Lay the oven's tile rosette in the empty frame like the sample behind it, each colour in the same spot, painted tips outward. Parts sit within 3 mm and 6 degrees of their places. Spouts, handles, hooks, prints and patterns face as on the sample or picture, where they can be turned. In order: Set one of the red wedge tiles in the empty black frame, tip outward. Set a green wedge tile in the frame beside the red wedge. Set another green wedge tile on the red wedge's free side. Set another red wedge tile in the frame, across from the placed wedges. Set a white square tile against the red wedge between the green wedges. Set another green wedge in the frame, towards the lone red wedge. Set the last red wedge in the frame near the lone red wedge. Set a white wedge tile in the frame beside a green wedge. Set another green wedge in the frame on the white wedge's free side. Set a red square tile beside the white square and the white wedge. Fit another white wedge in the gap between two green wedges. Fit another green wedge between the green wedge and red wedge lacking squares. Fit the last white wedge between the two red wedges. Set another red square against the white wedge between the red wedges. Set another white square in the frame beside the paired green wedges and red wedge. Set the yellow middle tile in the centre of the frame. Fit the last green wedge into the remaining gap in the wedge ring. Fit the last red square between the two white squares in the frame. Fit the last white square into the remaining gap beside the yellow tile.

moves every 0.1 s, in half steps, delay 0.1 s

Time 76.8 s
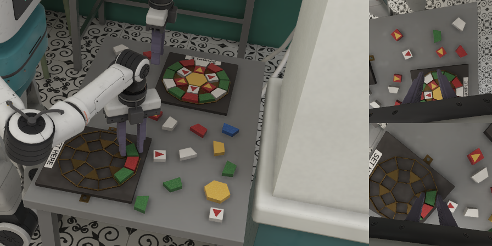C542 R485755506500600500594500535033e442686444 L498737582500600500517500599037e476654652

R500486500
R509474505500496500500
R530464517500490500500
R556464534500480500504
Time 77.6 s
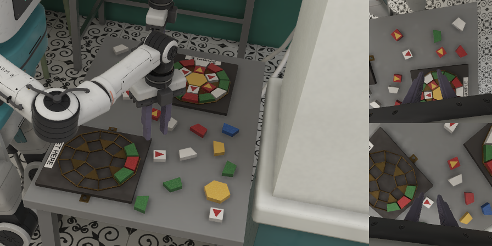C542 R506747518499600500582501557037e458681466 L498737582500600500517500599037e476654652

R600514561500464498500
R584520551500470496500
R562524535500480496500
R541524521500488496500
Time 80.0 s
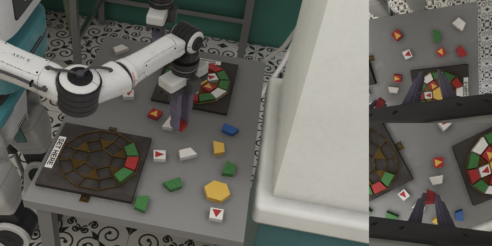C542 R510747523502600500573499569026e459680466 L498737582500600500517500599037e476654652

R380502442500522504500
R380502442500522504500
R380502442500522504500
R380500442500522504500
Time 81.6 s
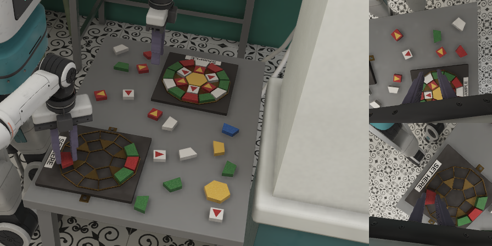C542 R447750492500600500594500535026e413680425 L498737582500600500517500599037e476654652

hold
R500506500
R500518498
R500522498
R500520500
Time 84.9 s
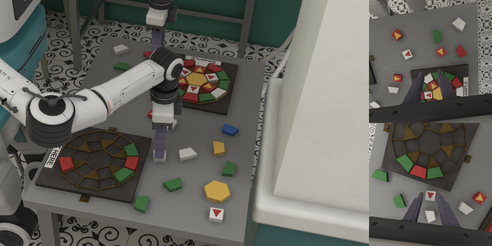C542 R503753506499600500496500600041e451682453 L498737582500600500517500599037e476654652

hold
hold
R500510500
R498522500
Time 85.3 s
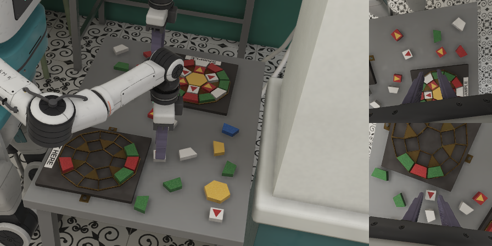C542 R504753506500600500496500600041e451683453 L498737582500600500517500599037e476654652

R498524500
R500518500
hold
R500504500
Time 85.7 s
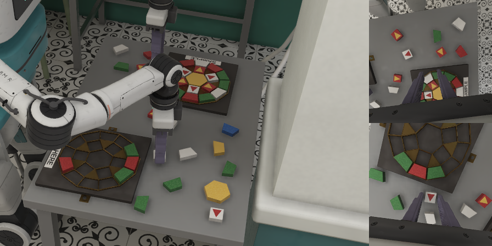C542 R503757506500600500496500600041e450684454 L498737582500600500517500599037e476654652

R500500500500500498483
R500500500
hold
hold
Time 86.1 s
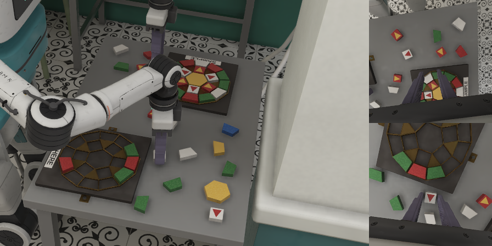C542 R503758506500600500496500600041e450685453 L498737582500600500517500599037e476654652

hold
hold
hold
R500488500
R500470500502500500490
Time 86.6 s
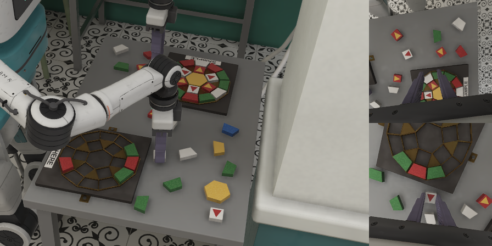C542 R503758506500600500496500600030e450685453 L498737582500600500517500599037e476654652

R487456495502502500500
R468452488500506502500
R445466478498514502500
R424486471500520502500
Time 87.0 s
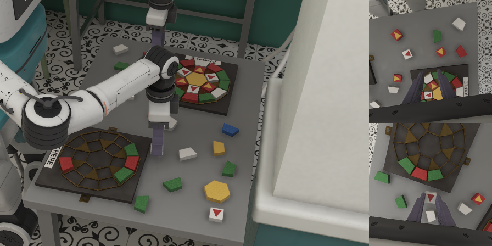C542 R499748505500600500499500600030e447681448 L498737582500600500517500599037e476654652

R418502469500520500500e447496444
R422510471500518502500
R439512479500514502500
R458514485500510502500
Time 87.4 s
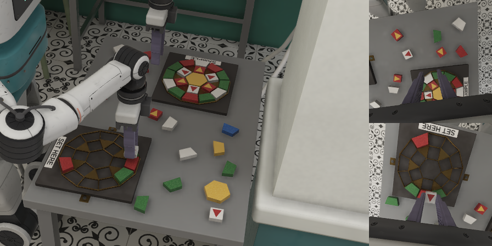C542 R482749498501600500513500599030e436681437 L498737582500600500517500599037e476655652

R479510490
R492504497
hold
hold
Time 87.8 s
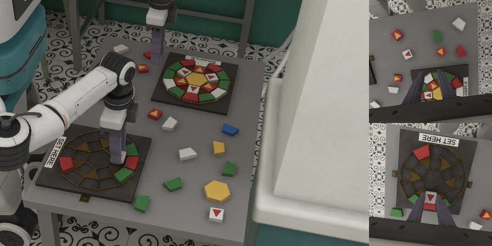C542 R478750497500600500517500599030e434681436 L498737582500600500517500599037e476655652

R502512500
R502522500
R500524500
R500516500
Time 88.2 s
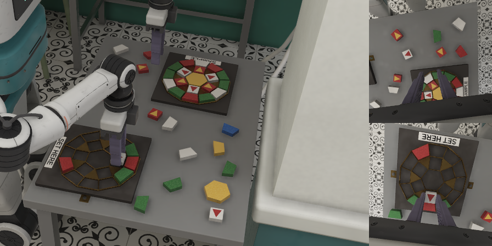C542 R478753497500600500516500599030e434683436 L498737582500600500517500599037e476655652

R500508500
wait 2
R500502500500500500510
R500502500500500500505
hold
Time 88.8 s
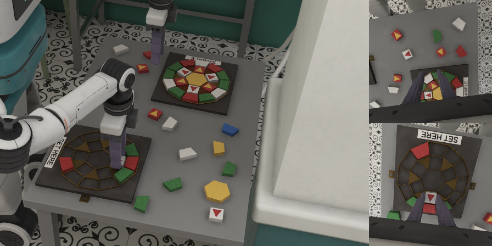C542 R478755497500600500517500599030e434683436 L498737582500600500517500599037e476655652

hold
hold
hold
R500494500
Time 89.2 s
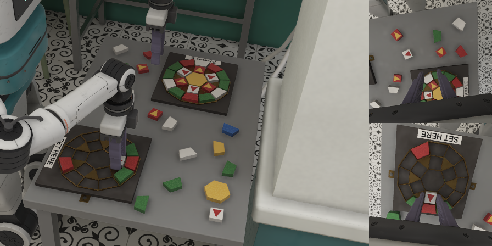C542 R478755497500600500516500599035e434683436 L498737582500600500517500599037e476655652

R500482500
R507468489
R520460467
R537468439500500500522
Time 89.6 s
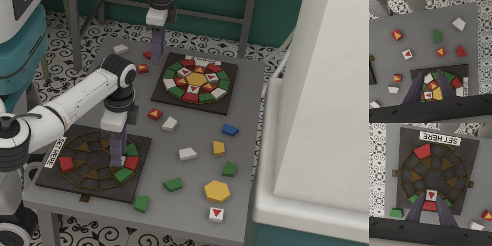C542 R480749494500600500516500599035e433680435 L498737582500600500517500599037e476655652

R552486413
R559504402500502500500
R557518405
R547524424
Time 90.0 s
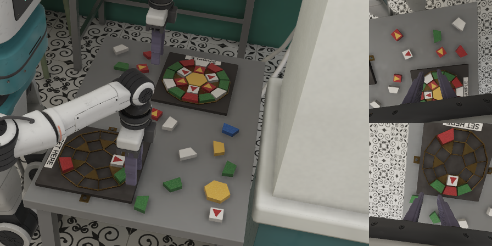C542 R492749474500600501517499598057e429679432 L498737582500600500517500599037e476655652

R532526446
R519520470
R509510487
hold
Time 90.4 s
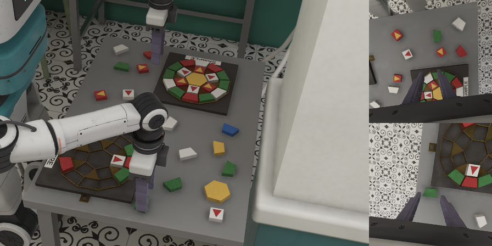C542 R497753467500600501517499598057e430680432 L498737582500600500517500599037e476655652

hold
R498514502
R498524502
R500524502
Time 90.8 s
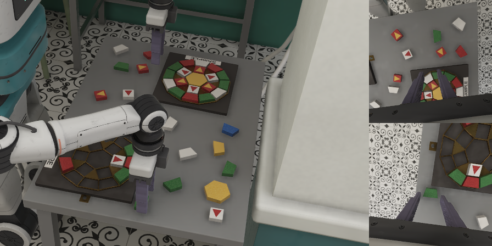C542 R496755467500600500517500598057e430681433 L498737582500600500517500599037e476655652

R502516500500500500483
R500508500
hold
hold
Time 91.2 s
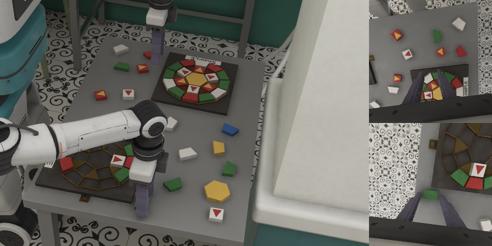C542 R496758467500600500517500598050e430682433 L498737582500600500517500599037e476655652

hold
hold
R500496500
R500482500500500500491
R498466500500502500500
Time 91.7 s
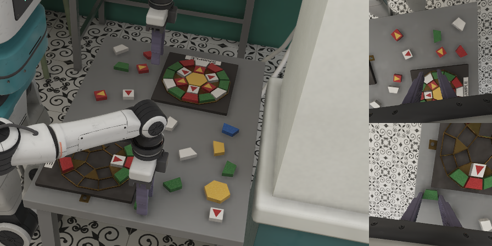C542 R496756467500600500517500599045e430681433 L498737582500600500517500599037e476655652

R488456503500516500500
R473454509500536500500
R453468514500560500500
R440486517500580502500e465490480
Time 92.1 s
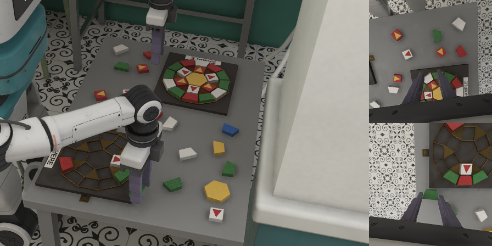C542 R492748468501600500536500593045e428679431 L498737582500600500517500599037e476655652

R432498520502590502500e461494480
R430500520502592502500e459496481
R430504520502594502500
R432508520500594502500
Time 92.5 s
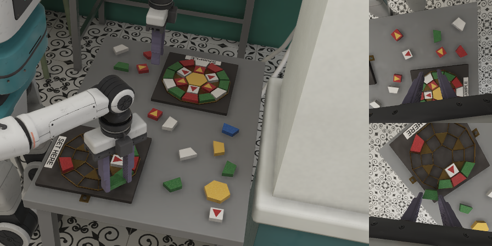C542 R478747472500600500586500551045e419677427 L498737582500600500517500599037e476654652

R438510519500584500500
R446510516500572500500
R459510511502554502500
R475510507502536502500
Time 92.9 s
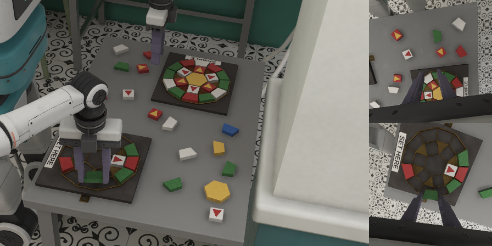C542 R464749476500600500600500491045e410678424 L498737582500600500517500599037e476654652

R489506505500518500500
R496502502
hold
hold
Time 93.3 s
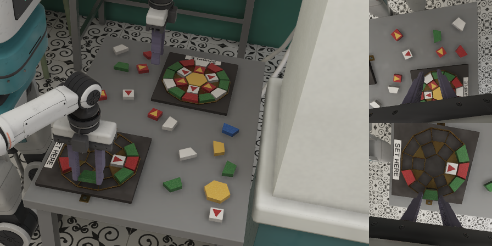C542 R462750477500600500599500483045e410678423 L498737582500600500517500599037e476654652

R500512498
R500522498
R500522500
R500518500
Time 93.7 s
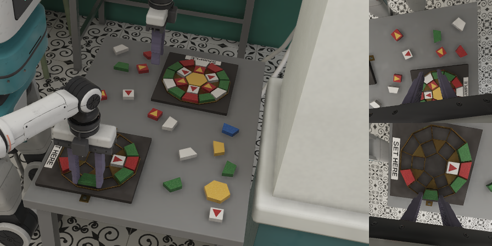C542 R462754477500600500599500483045e410679424 L498737582500600500517500599037e476654652

hold
hold
hold
R500502502500500502510
R500502502500500500507
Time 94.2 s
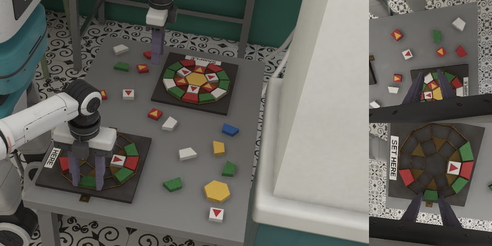C542 R462755476500600500599500483045e410680424 L498737582500600500517500599037e476654652

R500502500502500500500
R500502500
R500502500500500500500
hold
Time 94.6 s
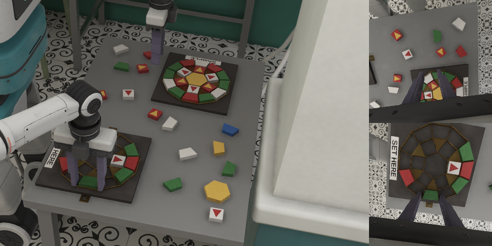C542 R462755477500600500599500483052e410680424 L498737582500600500517500599037e476654652

R500492500 L500500504500510500500
R500480500 L499504512500526500500
R500468498500492500500 L497508523500548500500
R499458492500476500500 L494510531500570500500
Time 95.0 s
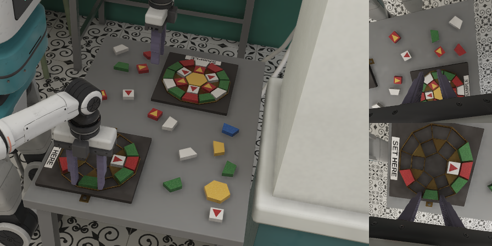C542 R462752477500600500599500484052e409679423 L498738584500600500530500595037e475656655

R498444484500456500485 L492510535500584502500e483508530
R495430478500436500500 L492512539500590500500e481506528
R495442476500426500500 L494512539500592500500e478508535
R495472476500430500500 L494512539500592500500e478510533
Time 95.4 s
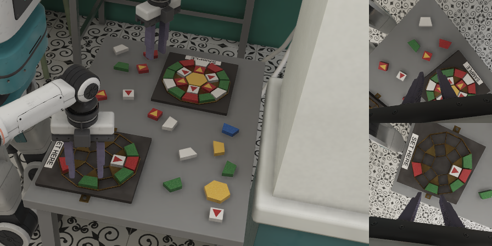C542 R462741474500600500599500515046e407675422 L496740590500600500575500566037e472657660

R498494480498444500500 L494512539500592500500e477508531
R498500486498460500500 L495514541500594500500e475508531
R499500492500476502500 L493518541500594500500
L492520539500592500500
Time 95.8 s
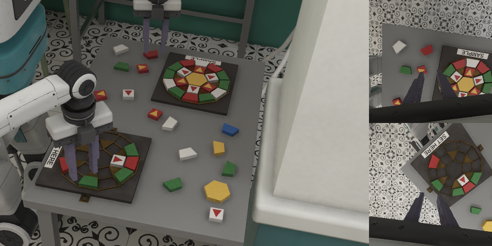C542 R461738469500600500583500556037e403673421 L495743600500600500600500494037e465660669

R500500498500498500500 L494522539500592500500
L494522539500594500500e477508523
L494522537500588500500e475504525
L496522533500578500500e480506518
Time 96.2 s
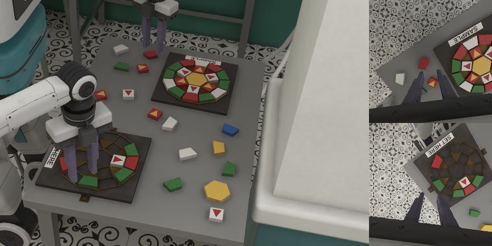C542 R461738469500600500581500558037e403673421 L493748609500600500573500432037e460662674

L495522527500562500500
L496522521500544498500
L497516510500526500500
hold
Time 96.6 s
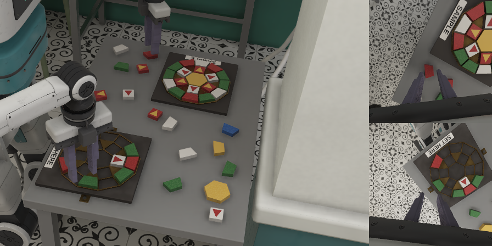C542 R461738469500600500581500558037e403673421 L493752614500600500541500409037e457664677

L502500500502502500500
hold
hold
L500512500
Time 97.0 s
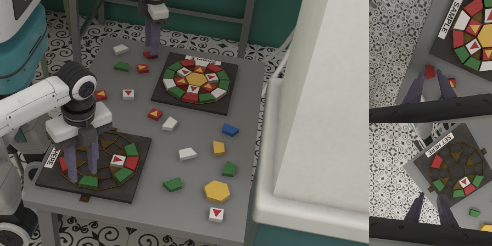C542 R461738469500600500581500558037e403673421 L493753614500600500537501407037e457664677

L500524500
L500524502
L500516502500500500483
L502508500
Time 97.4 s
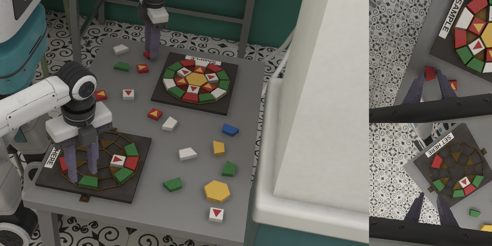C542 R461738469500600500581500558037e403673421 L493756614500600500537501407037e458665676

hold
hold
L498500500
hold
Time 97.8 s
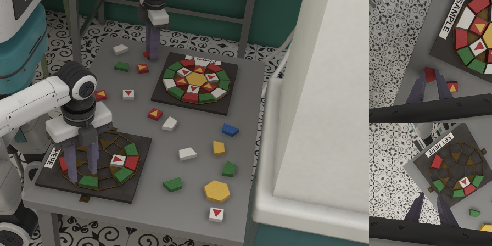C542 R461738469500600500581500558037e403673421 L493758614500600500537501407027e458666676

L500498500
L500482500500500500491
L500466496
L491454475500496500500
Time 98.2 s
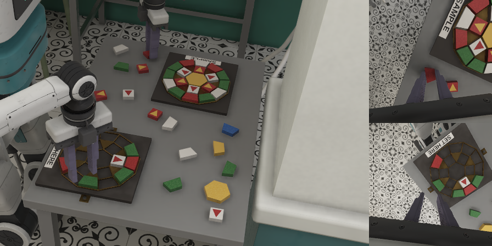C542 R461738469500600500581500558037e403673421 L493755614500600500537500407026e458665676

L480454450500492500500
L466468417500488500500e545480456
L455486392500486500500e566482430
L450498379500484500500e574490413
